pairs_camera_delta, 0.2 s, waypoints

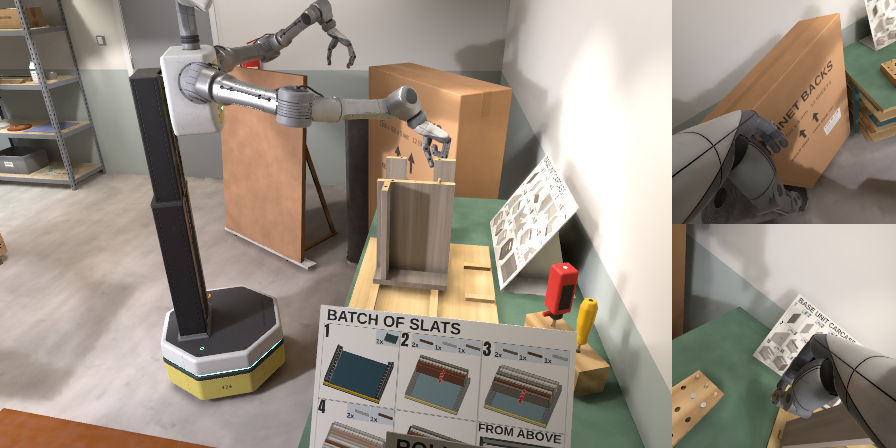R 322 -196 1542, 4 89 45, 98 5 -19, 0, tips 17 40 134, 17 60 136, 7 48 71, -11 46 63. L 14 -708 2103, -14 90 42, -99 -11 -9, 67, tips 12 -9 134, 25 -93 135, 7 -93 136, -12 -93 132. Base. Camera 1509, -3 -89 -45

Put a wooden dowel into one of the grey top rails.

R: position x=-8 y=-15 z=-53 rotation rx=+0.4 ry=+4.1 rz=+2.9 thumb thumb_x=+1 thumb_y=+8 thumb_z=-3 index index_x=+1 index_y=-8 index_z=-3 middle middle_x=+0 middle_y=+0 middle_z=+0 ring ring_x=+0 ring_y=+0 ring_z=-1 | L: position x=+0 y=+0 z=+0 thumb thumb_x=+0 thumb_y=+1 thumb_z=+0 index index_x=+1 index_y=+1 index_z=+0 middle middle_x=+0 middle_y=+0 middle_z=+0 ring ring_x=+0 ring_y=+0 ring_z=+0 | base forward=+0 left=+0 turn_left=+0.0
